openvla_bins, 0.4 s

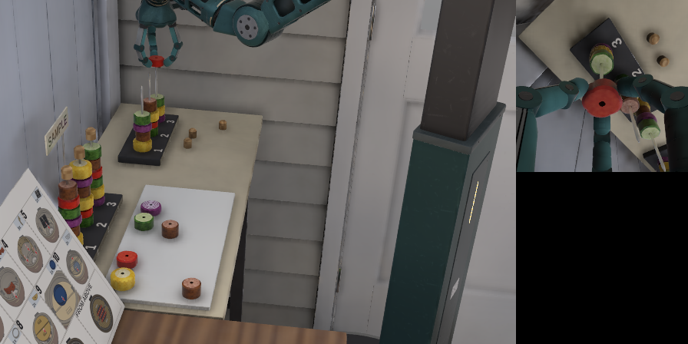R -247 -275 1934, -6 87 49, 32 48 -82, 33, tips 0 -24 152, 22 13 152, -22 12 152. Base. Camera 894, 6 -87 -48

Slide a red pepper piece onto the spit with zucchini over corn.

125 172 153 128 128 128 32 128 128 128 128 128 128 128 128 128 128 128 128
